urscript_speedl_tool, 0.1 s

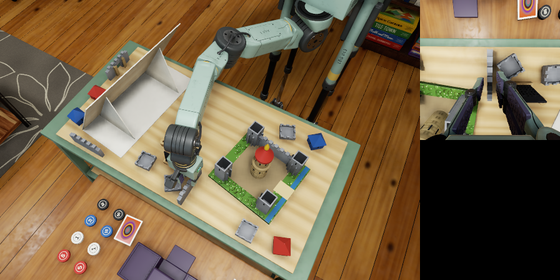R -69 888 348, 0 100 0, -86 0 50, 25. Base. Camera 985, 0 88 48, 100 0 0

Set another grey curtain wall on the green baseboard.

speedl(in_tool([-0.005, -0.009, 0.051, 0.00, 0.00, 0.00]), a=5)
rq_move(201)
set_base([0.000, 0.000, 0.00])
